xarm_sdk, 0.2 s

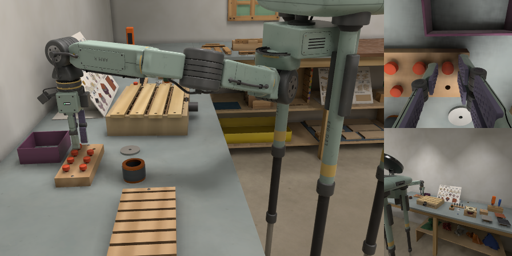R 823 -37 56, 0 0 -100, -26 -96 0, 29. Base. Camera 794 921 455, -28 -88 -38, -95 31 -1
arm.set_servo_cartesian([823.4, -36.6, 55.8, 180.0, 0.0, -15.3])
arm.set_gripper_position(203)
base.move(0.0, 0.0, 0.0)

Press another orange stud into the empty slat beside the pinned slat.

arm.set_servo_cartesian([823.6, -36.8, 52.5, 179.9, -0.1, -15.3])
base.move(0.0, -0.2, 0.0)
